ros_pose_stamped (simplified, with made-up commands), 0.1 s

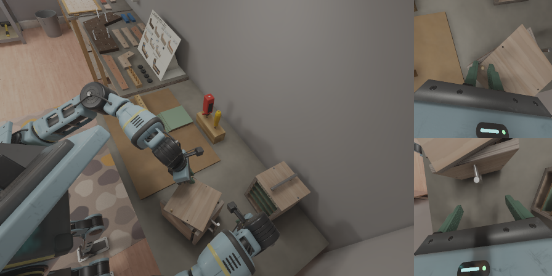R 671 -279 162, -12 22 -97, 89 46 0, 96. L 612 -40 190, 39 -12 -91, -27 -96 1, 22. Base. Camera 445 -376 944, 32 52 -79, 91 -39 11
right_pose: {position: {x: 0.6713, y: -0.2787, z: 0.1624}, orientation: {x: -0.514, y: -0.848, z: -0.064, w: 0.108}}
right_gripper: {position: 0.0956}
left_pose: {position: {x: 0.6121, y: -0.0401, z: 0.1902}, orientation: {x: 0.969, y: -0.134, z: 0.205, w: 0.033}}
left_gripper: {position: 0.0222}
base: {forward: 0.0000, left: 0.0000, turn_left: 0.000}

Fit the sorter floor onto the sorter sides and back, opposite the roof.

right_pose: {position: {x: 0.6715, y: -0.2785, z: 0.1622}, orientation: {x: -0.514, y: -0.848, z: -0.064, w: 0.108}}
left_pose: {position: {x: 0.6129, y: -0.0391, z: 0.1925}, orientation: {x: 0.969, y: -0.134, z: 0.205, w: 0.032}}
left_gripper: {position: 0.0223}
base: {forward: 0.0001, left: 0.0000, turn_left: 0.000}
